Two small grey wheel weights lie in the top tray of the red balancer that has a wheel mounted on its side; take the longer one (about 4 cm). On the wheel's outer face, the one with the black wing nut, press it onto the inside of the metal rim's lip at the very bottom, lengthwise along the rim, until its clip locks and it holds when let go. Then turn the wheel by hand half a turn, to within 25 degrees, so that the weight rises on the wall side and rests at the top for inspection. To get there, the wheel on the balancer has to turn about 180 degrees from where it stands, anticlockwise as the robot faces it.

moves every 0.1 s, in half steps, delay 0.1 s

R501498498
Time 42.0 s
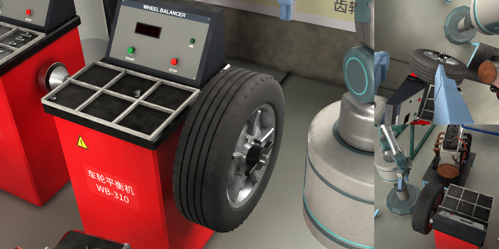C537 R565683615500600500447500415090e589565539

R501502498
R499510498e499514502
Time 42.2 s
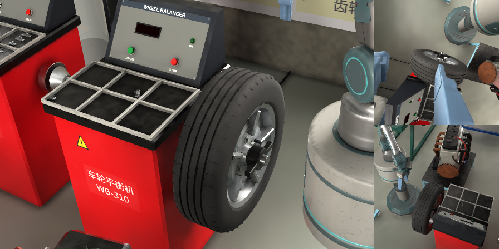C537 R565683615500600500447500415090e589566539

R499524496e500530500
R501536496e500540500
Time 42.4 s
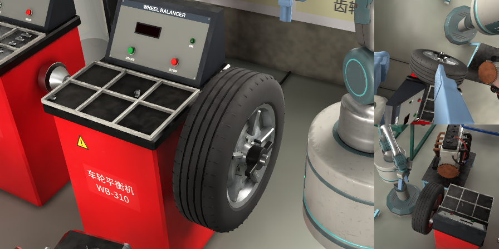C537 R565686615500600500447500415090e589569539

R501546496e499542504
R501548498e498542507
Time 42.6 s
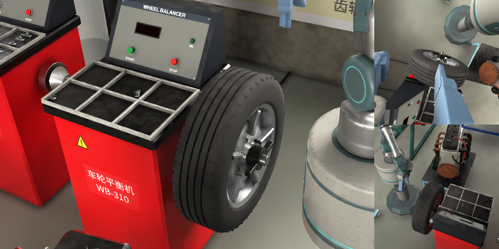C537 R565691615500600500447500415090e589573540

R501542498e499542504
R501538498e500542500
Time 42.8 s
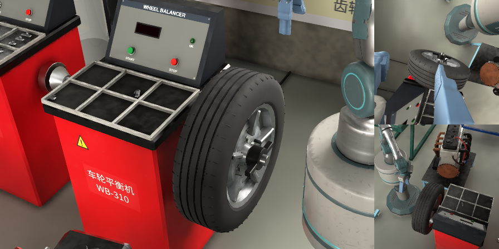C537 R565697615500600500447500415090e589578540

R501540496e498542501
R499536498e500542500
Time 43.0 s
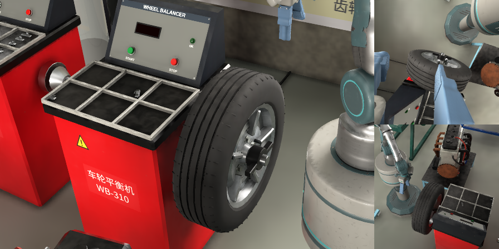C537 R565701615500600500447500415090e589582540

R499536498e500542500
R501540498e499542502
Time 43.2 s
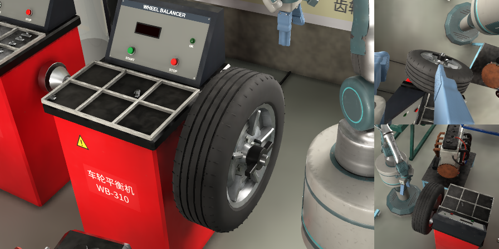C537 R565706615500600500447500415090e589587540

R501540496e499542502
R501538498e500542500
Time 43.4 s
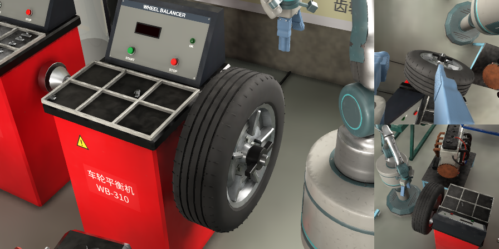C537 R565711615500600500447500415090e589592540

R501538498e500542500
R501534498e499540498
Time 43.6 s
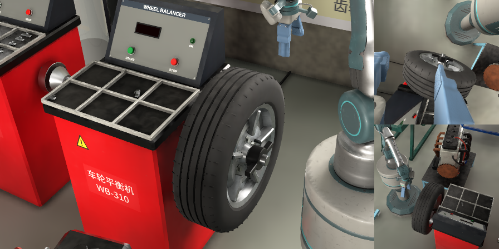C537 R565715615500600500447500415090e589596540

R499522498e501536496
R499508498e501522496
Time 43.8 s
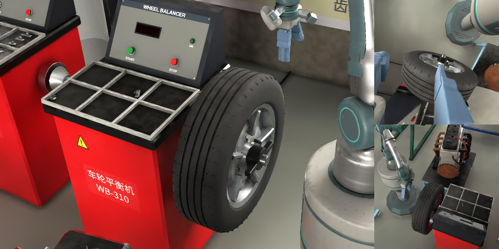C537 R565718615500600500447500415090e589600539

hold
hold
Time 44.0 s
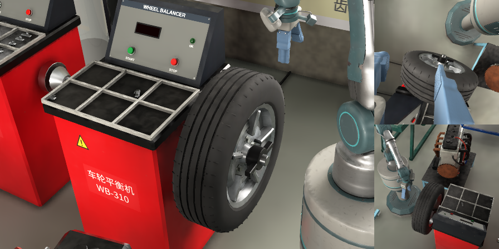C537 R565718615500600500447500415090e589601539

hold
hold
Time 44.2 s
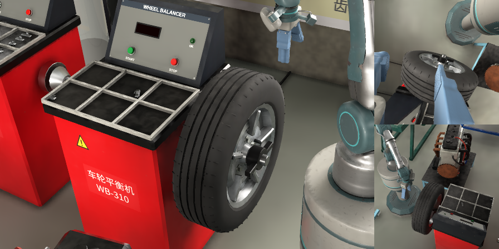C537 R565718615500600500447500415090e589601539

R489500499499508502500
R475500501497518503500
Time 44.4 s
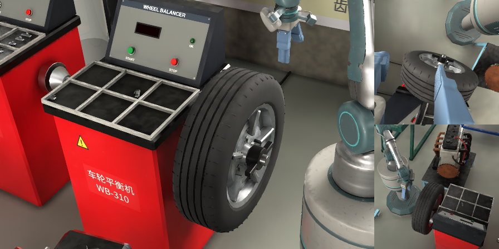C537 R564718616500600499445499417090e589601539

R461502503493526504500
R452502505491530507500
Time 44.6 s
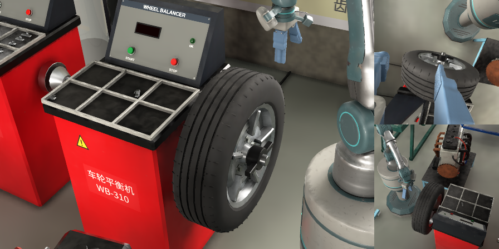C537 R560719616498600497437497422090e587602542

R448500506492534508500
R448498506490536507500
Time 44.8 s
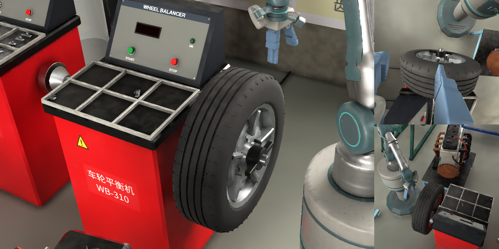C537 R554719617495600494428492431090e585604545

R448496506490536507500
R446498507490534509500
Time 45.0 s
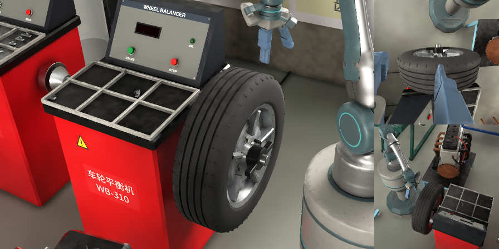C537 R548719619492599491419488443090e583605548

R443496506492534508500
R444496507490536507500
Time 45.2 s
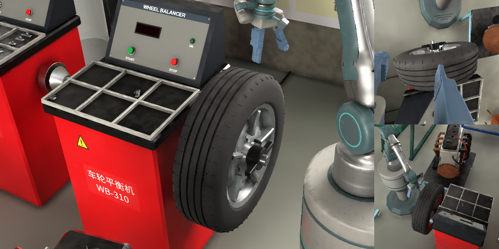C537 R542719620487599489413484454090e581607550

R446496507490536507500
R446496509490534507500
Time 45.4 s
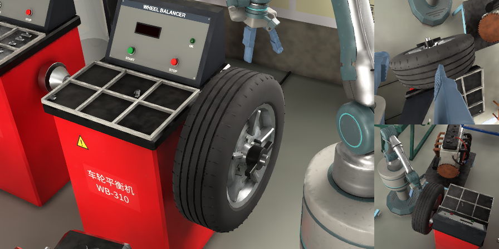C537 R536719621483598487408480468090e579608553

R444496507490534507500
R444496509490536507500
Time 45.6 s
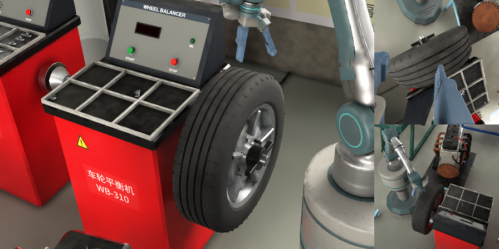C537 R529719622479597485405477481090e577610555

R446498509490536507500
R446498509488534508500
